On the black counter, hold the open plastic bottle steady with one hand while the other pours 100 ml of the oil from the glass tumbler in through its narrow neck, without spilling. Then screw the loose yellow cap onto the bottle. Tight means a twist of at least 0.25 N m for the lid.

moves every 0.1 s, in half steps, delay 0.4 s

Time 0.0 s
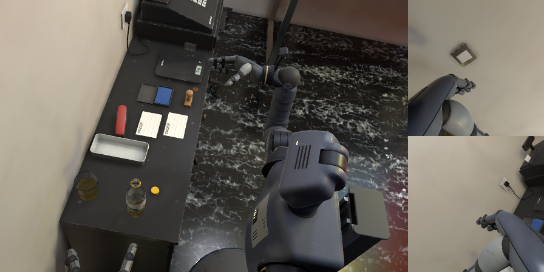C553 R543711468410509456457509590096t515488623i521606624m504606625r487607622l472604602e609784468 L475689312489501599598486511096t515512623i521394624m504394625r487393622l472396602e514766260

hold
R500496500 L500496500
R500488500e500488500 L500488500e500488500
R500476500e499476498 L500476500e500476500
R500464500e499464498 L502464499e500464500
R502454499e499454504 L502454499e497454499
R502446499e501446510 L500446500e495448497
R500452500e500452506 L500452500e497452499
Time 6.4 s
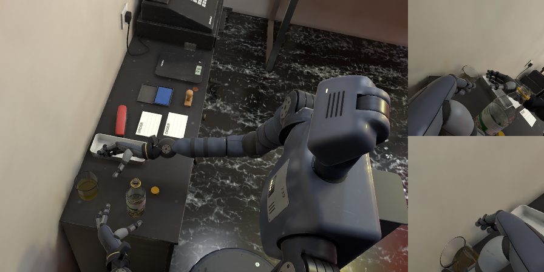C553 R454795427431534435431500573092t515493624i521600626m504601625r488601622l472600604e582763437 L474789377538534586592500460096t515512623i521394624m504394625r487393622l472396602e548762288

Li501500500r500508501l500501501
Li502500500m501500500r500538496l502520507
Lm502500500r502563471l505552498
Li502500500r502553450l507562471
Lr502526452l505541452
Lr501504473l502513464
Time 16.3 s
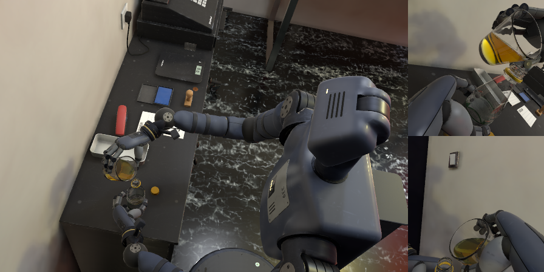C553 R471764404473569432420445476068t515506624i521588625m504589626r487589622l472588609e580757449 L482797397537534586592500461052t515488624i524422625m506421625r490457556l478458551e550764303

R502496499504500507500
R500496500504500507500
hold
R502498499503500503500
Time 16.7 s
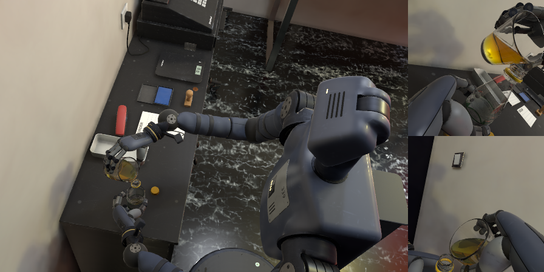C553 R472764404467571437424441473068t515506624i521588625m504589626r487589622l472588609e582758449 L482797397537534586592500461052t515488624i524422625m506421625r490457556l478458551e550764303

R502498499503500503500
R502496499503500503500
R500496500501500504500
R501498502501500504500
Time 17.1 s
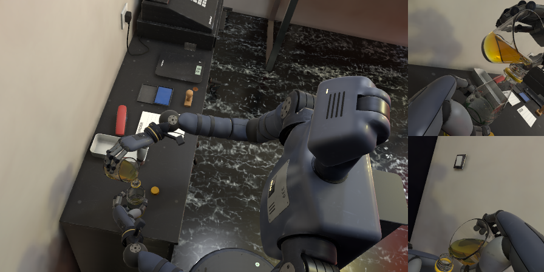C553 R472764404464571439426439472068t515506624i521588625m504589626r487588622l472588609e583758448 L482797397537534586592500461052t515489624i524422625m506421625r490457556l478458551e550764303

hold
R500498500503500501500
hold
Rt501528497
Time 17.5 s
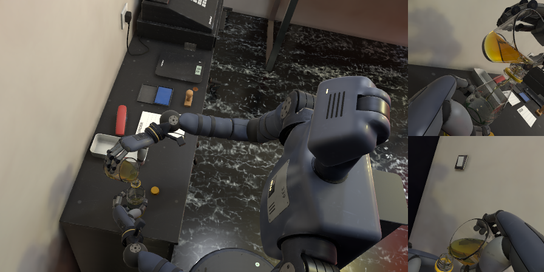C553 R472764403462571440428437471068t515506624i521588625m504589626r487588622l472588609e583759448 L482797397537534586592500461052t515489624i524422625m506421625r490457556l478458551e550764303

R500498500501500502500
hold
R503498501501500502500
hold
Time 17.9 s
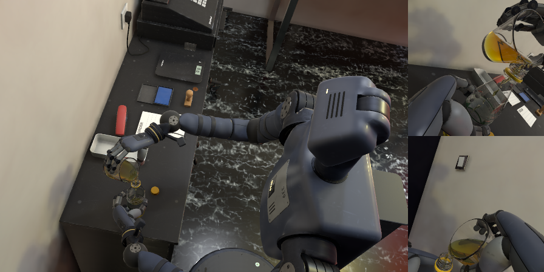C553 R472764404462571441428437470068t515506624i521588625m504589626r487588622l472588609e583758448 L482797397537534586592500461052t515489624i524422625m506421625r490457556l478458551e550764302

R500496500503500501500
hold
R500498500501500502500
R502498499501500502500
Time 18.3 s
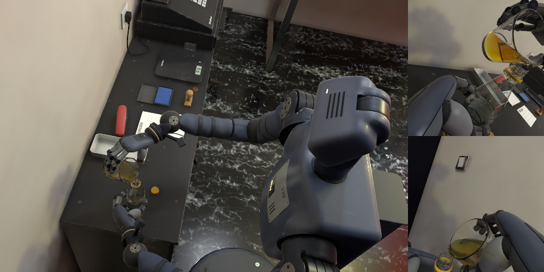C553 R472764404461571441429436470068t515506624i521588625m504589626r487588622l472588609e584759448 L482797397537534586592500461052t515489624i524422625m506421625r490457556l478458551e550764303

hold
R500498500501500502500
R500498500501500502500
hold
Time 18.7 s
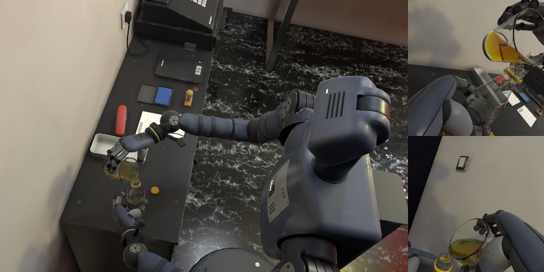C553 R472764404461571442429436470068t515506624i521588625m504589626r487588622l472588609e584759448 L482797397537534586592500461052t515489624i524422625m506421625r490457556l478458551e550764303

R501498502503500501500
R501498502
R500498500501500502500
R500498500501500502500
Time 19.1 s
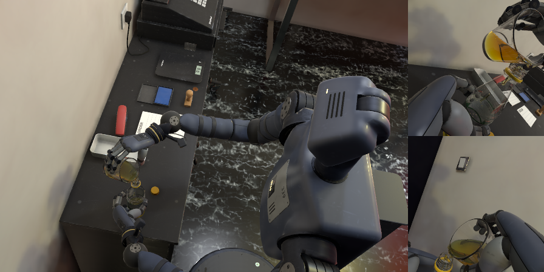C553 R472764403460571442430435469068t515506624i521588625m504589626r487588622l472588609e584759448 L482797397537534586592500461052t515489624i524422625m506421625r490457556l478458551e550764303

hold
hold
hold
hold
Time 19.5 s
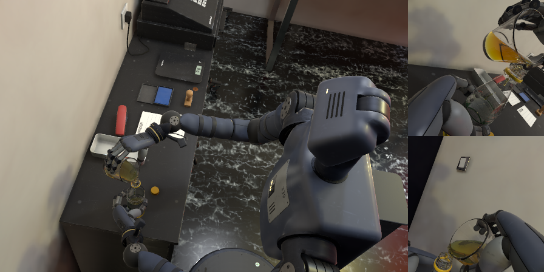C553 R472764404459571442431435469068t515506624i521588625m504589626r487588622l472588609e584759448 L482797397537535586592500461052t515488624i524422625m506421625r490457556l478458551e550764302

hold
hold
hold
R502496499
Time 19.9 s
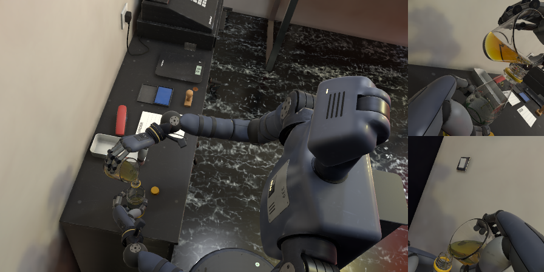C553 R472764404459571443431435469068t515506624i521588625m504589626r487588622l472588609e584759448 L482797397537535586592500461052t515488624i524422625m506421625r490457556l478458551e550764303

R504496499501500502500
hold
R500498500501500502500
hold
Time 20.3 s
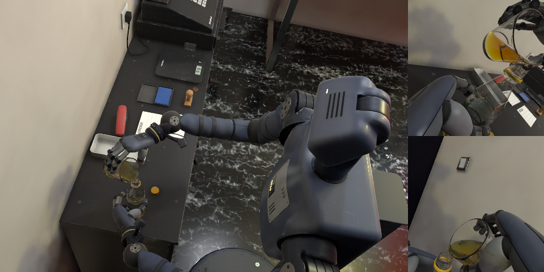C553 R472764404459571443431435469068t515506624i521588625m504589626r487588622l472588609e584759448 L482797397537534586592500461052t515488624i524422625m506421625r490457556l478458551e550764303

R500498500503500501500
hold
R502496499501500502500
R500496500501500504500
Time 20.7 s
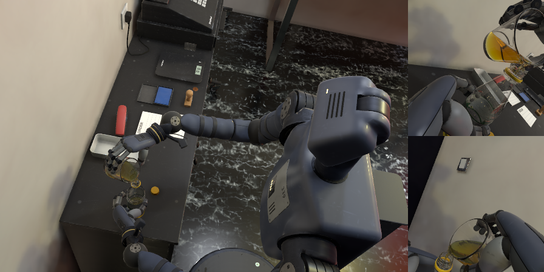C553 R472763403459571443431435469068t515506624i521588625m504589626r487588622l472588609e585759448 L482797397537535586592500461052t515488624i524422625m506421625r490457556l478458551e550764303

Ri499486500m500493499r501496500
R501498502 Lt500479497m500509498
hold
R502498499501500502500
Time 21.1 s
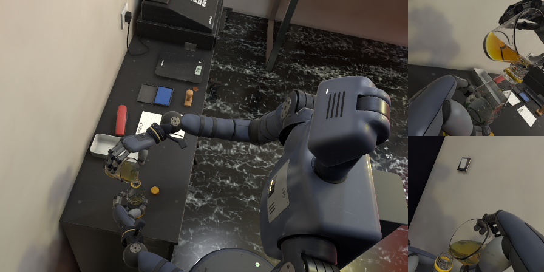C553 R472763403458571443432434468068t515506624i521588625m504589626r487588622l472588609e585759448 L482797397537534586592500461052t515488624i524422625m506421625r490457556l478458551e550764303

hold
R500498500503500501500
hold
R500498500501500502500
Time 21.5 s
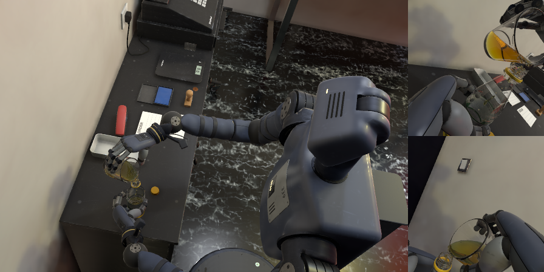C553 R472763404457571444432434468068t515506624i520588625m504589625r488588622l472588609e585759448 L482797397537535586592500461052t515488624i524422625m507421625r490457556l478458551e550764302

R502498499501500502500
hold
R501498502503500501500
R500498500
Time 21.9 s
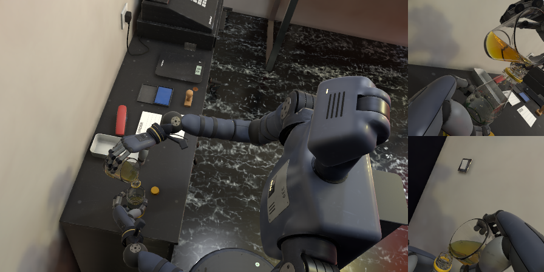C553 R472763403457571444433434467068t515506624i520588625m504589625r488588622l472588609e585759448 L482797397537535586592500461052t515488624i524422625m507421625r490457556l478458551e550764302

R500496500501500504500
hold
hold
hold
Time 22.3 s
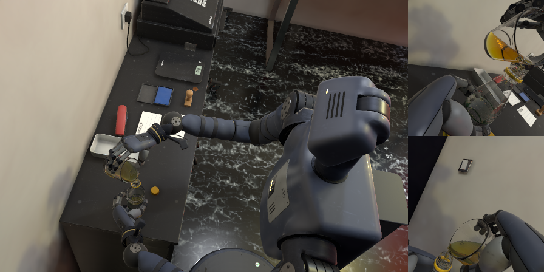C553 R472763403456571445433433467068t515506624i520588625m504589625r488588622l472588609e585759448 L482797397537535586592500461052t515488624i524422625m507421625r490457556l478458551e550764302

R502498499503500501500
hold
R500498500501500502500
R500498500501500502500
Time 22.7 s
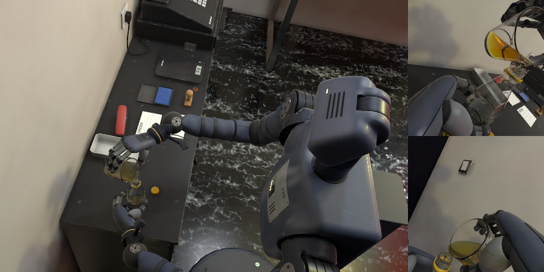C553 R472763403455571445434432467068t515506624i520588625m504589625r488588622l472588609e585759447 L482797397537535586592500461052t515488624i524422625m507421625r490457556l478458551e550764303

hold
R502498499503500501500
R503498501501500504500
hold
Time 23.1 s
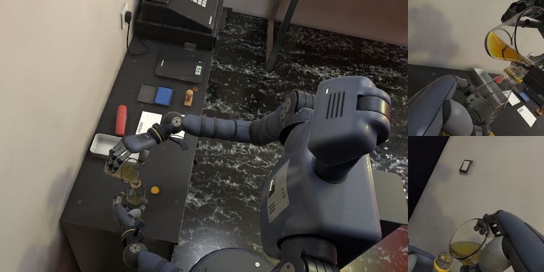C553 R472763403455571446435432466068t515506624i520588625m504589625r488588622l472588609e586759447 L482797397537535586592500461052t515488624i524422625m507421625r490457556l478458551e550764303

R500498500501500502500
hold
R500498500503500501500
hold
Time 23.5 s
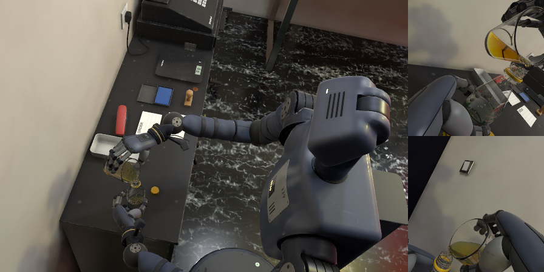C553 R473763403454570446436431465068t516506624i520588625m504589625r488588622l472588609e586759447 L482797397537535586592500461052t515488624i524422625m507421625r490457556l478458551e550764303

hold
R502498499501500502500
R502498499501500504500t499528497i501486500
hold
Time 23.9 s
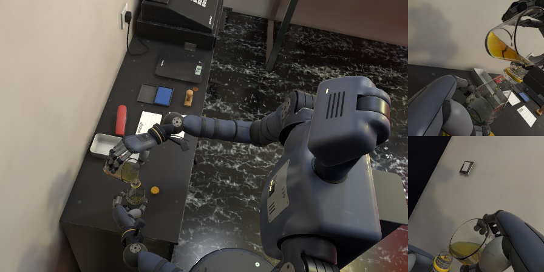C553 R473763403453570447436431465068t516506624i520588625m504589625r488588622l472588609e586759447 L482797397537535586592500461052t515488624i524422625m507421625r490457556l478458551e550764303

R500496500
R500496500503498501500
hold
R500500500501500502500
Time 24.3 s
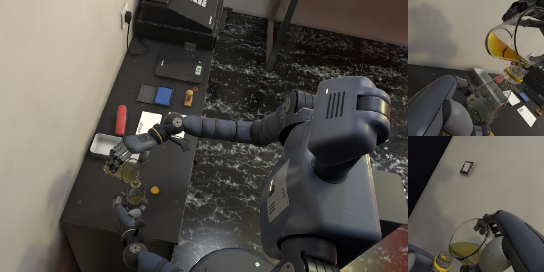C553 R473763403452570447438430465068t515506624i521588625m504589625r488588622l472588609e587760447 L482797397537535586592500461052t515488624i524422625m507421625r490457556l478458551e550764303

hold
R502498499501500502500
hold
R500498500503500501500
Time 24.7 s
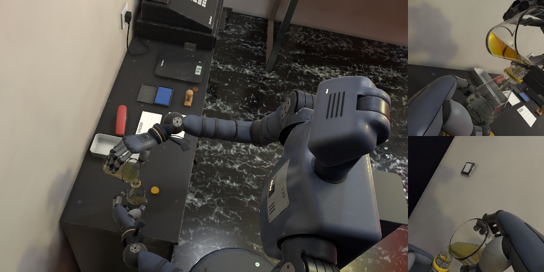C553 R473762403452570447438430463068t515506624i521588625m504589625r488588622l472588609e586759447 L482797397537535586592500461052t515488624i524422625m507421625r490457556l478458551e550764303

R500498500
hold
hold
hold
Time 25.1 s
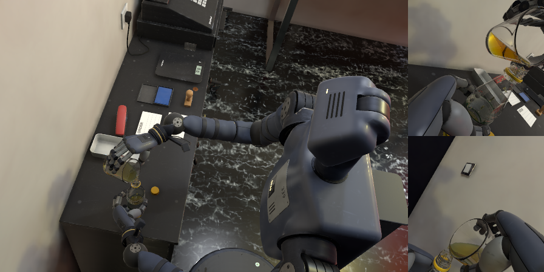C553 R473762403451570448439430463068t515506624i521588625m504589625r488588622l472588609e586760447 L482797397537535586592500461052t515488624i524422625m507421625r490457556l478458551e550764303

hold
hold
hold
hold
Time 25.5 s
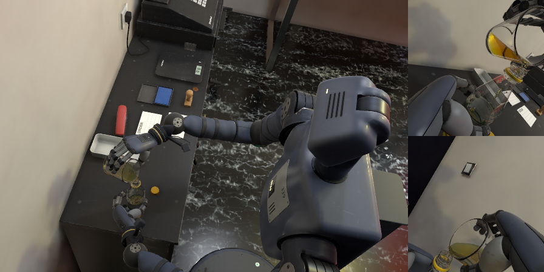C553 R473762403451570448439430463068t515506624i521588625m504589625r488588622l472588609e586759447 L482797397537535586592500461052t515488624i524422625m507421625r490457556l478458551e550764303

hold
hold
hold
R500498500501500502500
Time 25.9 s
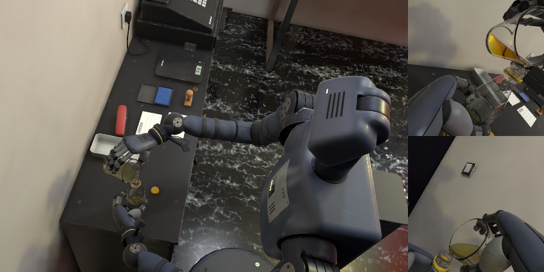C553 R473762403451570448439430463068t515506624i521588625m504589625r488588622l472588609e586759447 L482797397537535586592500461052t515488624i524422625m507421625r490457556l478458551e550764303

hold
R500498500501500502500
hold
R502498499501500504500
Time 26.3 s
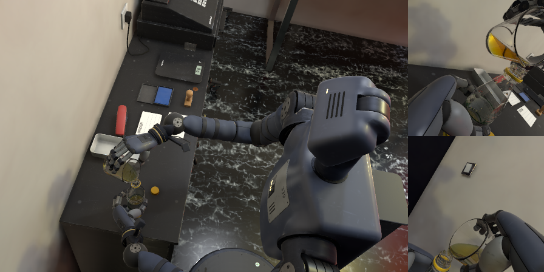C553 R473762403451570448439430463068t515506624i521588625m504589625r488588622l472588609e586759447 L482797397537535586592500461052t515488624i524422625m507421625r490457556l478458551e550764303

Rt501528497i499486500
hold
R500496500501500502500
hold
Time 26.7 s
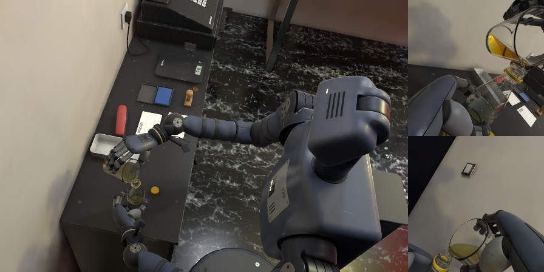C553 R473762403450570448440429463068t515506624i521588625m504589625r488588622l472588609e587760446 L482797397537535586592500461052t515488624i524422625m507421625r490457556l478458551e550764303

R500498500503500501500
R500498500503500501500
hold
R502498499501500504500
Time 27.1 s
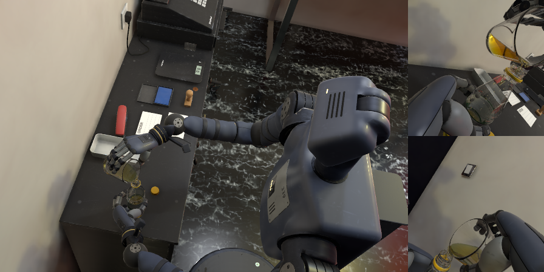C553 R473762403449569449441429462068t516506624i521588626m504589625r488588622l472588609e587760446 L482797397537535586592500461052t515488624i524422625m507421625r490457556l478458551e550764303

hold
hold
R501498502503500501500
hold
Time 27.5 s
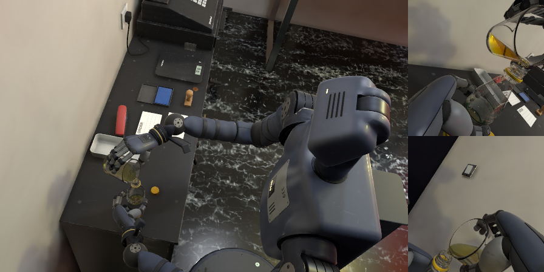C553 R473762403449569449441429462068t516506624i521588626m504589625r488588622l472588609e587760446 L482797397537535586592500461052t515488624i524422625m507421625r490457556l478458551e550764303

R500498500501500502500
R502498499501500502500t499528497
hold
R500498500503500503500
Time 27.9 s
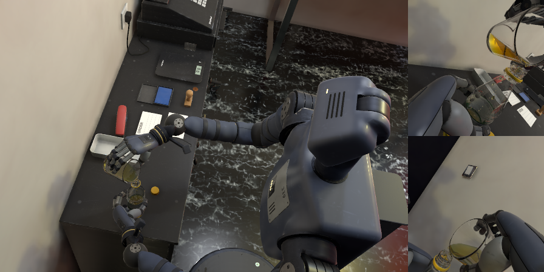C553 R473762403448569450442428461068t516506624i521588626m504589625r488588622l472588609e587760446 L482797397537535586592500461052t515488624i524422625m507421625r490457556l478458551e550764303

R500498500
hold
R502498499501500502500
hold
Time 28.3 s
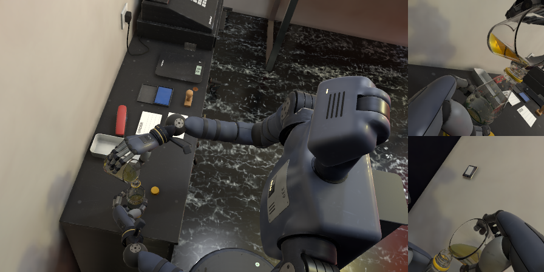C553 R473762403447569450443428461068t516506624i521588626m504589625r488588622l472588609e588760446 L482797397537535586592500461052t515488624i524422625m507421625r490457556l478458551e550764303

R500498500501500502500
R500498500503500503500
hold
R502498499
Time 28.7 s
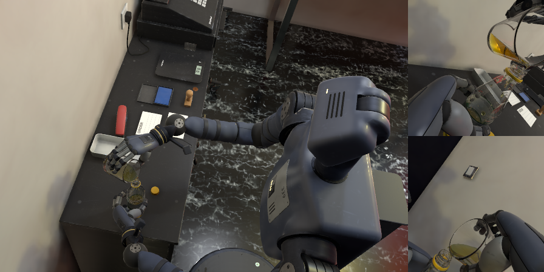C553 R473762403446568451444427460068t516506624i521588626m504589625r488588622l472588609e588760446 L482797397537535586592500461052t515488624i524422625m507421625r490457556l478458551e550764303

R502498499501500502500
hold
R500498500501500504500
hold
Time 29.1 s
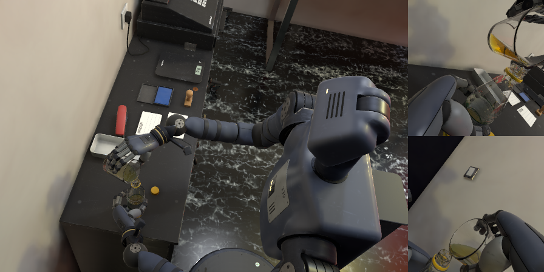C553 R473762403445568452445427459068t516506624i521588626m504589625r488588622l472588609e588760446 L482797397537535586592500461052t515488624i524422625m507421625r490457556l478458551e550764303

R500498500 Lt501479497i499511498m499510498
hold
hold
R500498500499500496500
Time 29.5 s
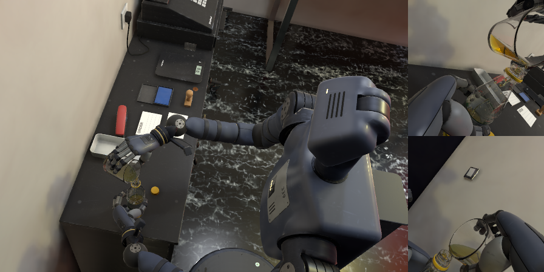C553 R473762403444568452447426459068t516506624i521588626m504589625r488588622l472588609e588760445 L482797397537535586592500461052t515488624i524422625m507421625r490457556l478458551e550764303

R499500503496500493500
R497502503491500486500t498528497i500486500
R495504504487500481500
R495506504485500475500
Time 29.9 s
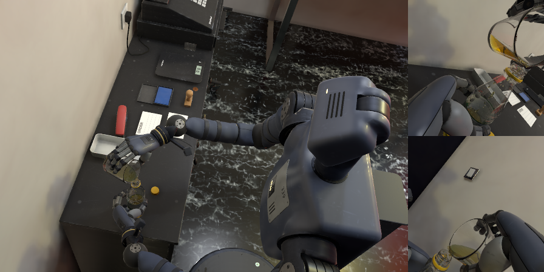C553 R473761403444568452446426459068t516506624i521588626m504589625r488588622l472588609e588760445 L482797397537535586592500461052t516488624i524422625m507421625r490457556l478458551e550764303

R495506504483500474500
R495506504483500474500
R495506504483500474500
R495506504483500474500
